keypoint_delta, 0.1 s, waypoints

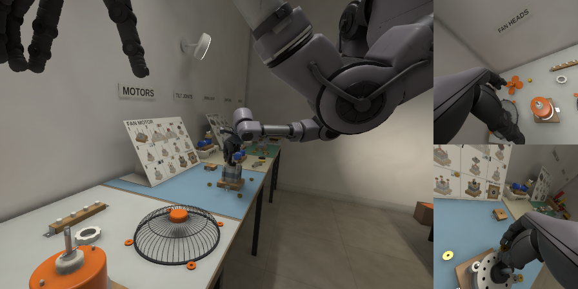R 65 254 908, -2 100 -1, -22 0 97, 12, tips 15 33 124, 22 60 125, 5 60 125, -12 42 56, -28 40 51. L -144 -34 235, 0 100 0, 100 0 4, 96, tips 15 12 123, 26 -105 124, 5 -106 125, -16 -106 122, -40 -102 103. Base. Camera 360, 1 20 98, 100 -5 0

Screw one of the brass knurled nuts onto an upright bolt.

R499500501485500498522500505t501500500i500501500m500501500r500499501l500499501 L500499500500501501500501501 B500500500
